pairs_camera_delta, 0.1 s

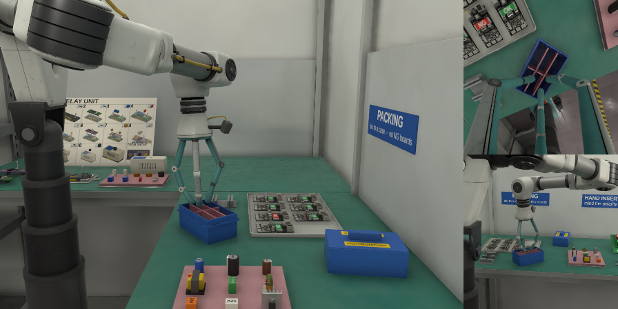R -75 106 919, 5 99 14, -83 12 -55, 27, tips 0 -21 199, 17 10 199, -16 10 199. Camera 1162, 0 -98 -20

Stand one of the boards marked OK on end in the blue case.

position x=+38 y=-17 z=-4 rotation rx=+1.3 ry=+6.1 rz=-5.5 grip=+30 thumb thumb_x=+0 thumb_y=-17 thumb_z=+0 index index_x=+14 index_y=+8 index_z=+0 middle middle_x=-15 middle_y=+9 middle_z=+0
